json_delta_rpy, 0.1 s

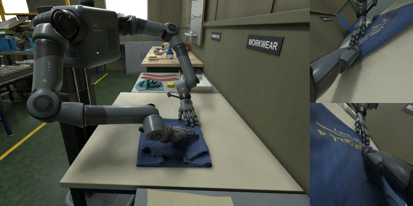R 515 -113 777, 17 16 -97, 42 88 22, 29, tips 58 103 74, 33 143 96, 6 154 101, -22 145 97. L 501 121 779, 10 -20 -97, -41 88 -22, 28, tips 58 -103 74, 33 -143 96, 6 -153 102, -22 -144 98. Base. Camera 639 -751 1268, -31 87 -39, 94 34 -1

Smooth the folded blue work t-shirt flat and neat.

{"right": {"grip": 0.28, "index": {"index_x": 0.1, "index_y": -1.0, "index_z": 1.1}}, "left": {"position": {"x": -0.9, "y": 3.1, "z": -0.1}, "ring": {"ring_x": 0.0, "ring_y": -0.9, "ring_z": -0.1}}}
